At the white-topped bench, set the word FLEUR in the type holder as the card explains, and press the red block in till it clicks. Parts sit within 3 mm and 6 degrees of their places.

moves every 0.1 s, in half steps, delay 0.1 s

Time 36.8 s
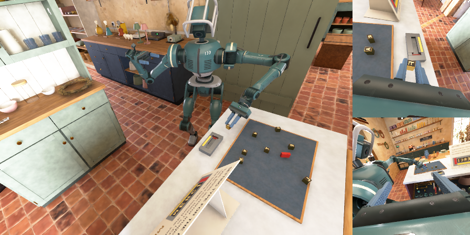C539 R442593525586507450450504414110e412655585 L544657412437558449437500578021e635604484

L407502445493478505500
L416502440492478507500
L428506444493482505500
L439512452494484504500e434536467
L455518460495486502500e442526473
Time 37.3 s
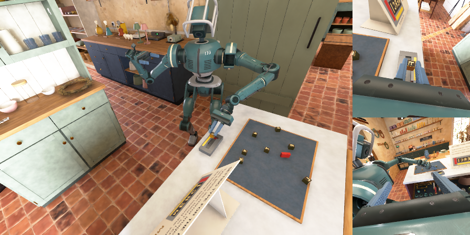C539 R442593524586507450450504414110e412654585 L522658398443552437425500567021e616613471

L469520469496490503500e455522482
L483518480e473520491
L492512489e487516498
L498512495e494510499
hold
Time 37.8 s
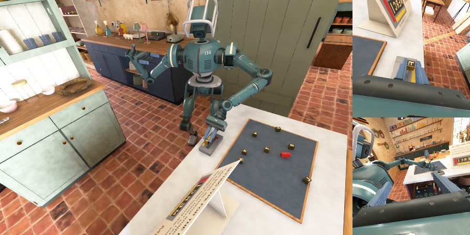C539 R442593525586507450450504414110e412655585 L517663394445551433423500563021e609617469

hold
hold
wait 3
L504502496500498500500
L508506493500494500500
L510508494
